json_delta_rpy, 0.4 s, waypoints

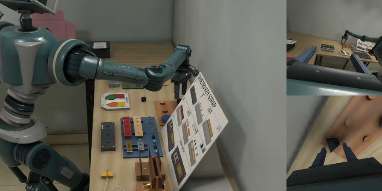R 554 -392 52, -1 1 -100, -100 -3 1, 54. L 307 377 263, 55 -83 -7, -83 -56 3, 110. Base. Camera -1020 -1356 882, 73 55 -41, 60 -80 1

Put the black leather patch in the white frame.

{"right": {"position": {"x": 1.2, "y": -0.9, "z": -24.3}}, "left": {"position": {"x": 0.1, "y": -0.1, "z": 0.0}}}
